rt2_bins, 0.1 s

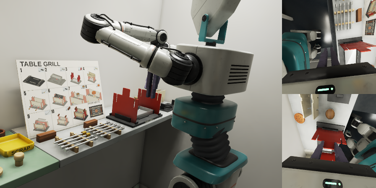R 467 -107 159, -7 36 -93, -98 -20 0, 44. L 261 112 183, 0 0 -100, 98 20 0, 13. Base. Camera -397 847 397, 68 -70 -21, -69 -71 12

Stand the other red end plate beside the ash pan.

0 128 128 126 128 128 128 142 128 128 128 128 128 128 228 128 128 128
